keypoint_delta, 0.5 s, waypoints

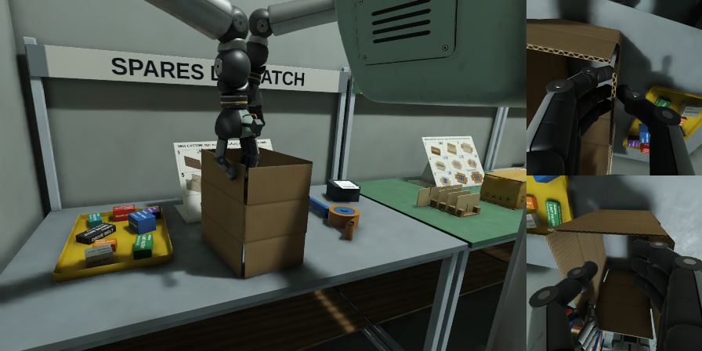R -64 96 869, -16 98 -9, 84 18 52, 40, tips 0 -29 144, 23 28 146, 0 28 147, -23 28 147. L -56 165 652, 5 100 3, -84 6 -54, 2, tips 0 11 145, 23 -9 147, 0 -8 146, -23 -8 146. Base. Camera 1247, 1 25 97, 100 -3 0

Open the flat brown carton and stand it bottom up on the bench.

R500500500496499498504501502t500500500i500500500m500500500r500500500 L500500500481501487519498512t500513500i500488499m500488500r500487500 B500500500
